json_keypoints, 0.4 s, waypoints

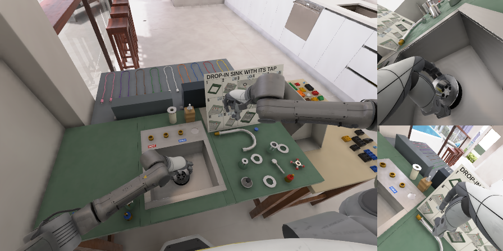R 576 -297 1044, 0 0 -100, 96 27 0, 11, tips 17 31 122, 18 70 124, 7 47 80, -11 43 71. L 474 -51 765, -1 -1 -100, -27 96 -1, 78, tips 11 -4 134, 26 -98 135, 7 -99 136, -11 -47 60. Base. Head -12 50. Camera 130 -18 1559, 63 -13 -77, -21 -98 0
{"right": {"points": [576.4, -296.5, 1163.6, 561.5, -300.8, 1043.6, 591.1, -292.6, 1043.5], "thumb": [16.5, 31.3, 122.3], "index": [17.8, 70.0, 123.7], "middle": [7.1, 46.6, 79.6], "ring": [-10.6, 43.3, 71.2]}, "left": {"points": [475.0, -49.6, 884.7, 460.7, -4.0, 764.3, 487.0, -98.2, 765.2], "thumb": [11.0, -4.4, 133.6], "index": [25.6, -98.1, 135.4], "middle": [7.1, -98.7, 135.5], "ring": [-10.7, -47.1, 59.9]}, "base": [0.0, 0.0, 0.000], "head": [-0.210, 0.872]}

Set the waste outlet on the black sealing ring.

{"right": {"points": [576.4, -296.6, 1163.5, 561.3, -300.8, 1043.5, 591.3, -292.5, 1043.5], "thumb": [16.6, 31.3, 122.2], "index": [17.7, 70.1, 123.6], "middle": [7.1, 46.5, 79.2], "ring": [-10.6, 43.3, 71.3]}, "left": {"points": [474.0, -51.5, 870.0, 462.5, -11.4, 750.0, 485.3, -91.5, 750.0], "thumb": [10.5, -22.4, 134.0], "index": [24.6, -89.5, 135.5], "middle": [7.1, -90.4, 134.5], "ring": [-10.7, -46.5, 60.3]}, "base": [0.1, 0.0, 0.000], "head": [-0.212, 0.870]}
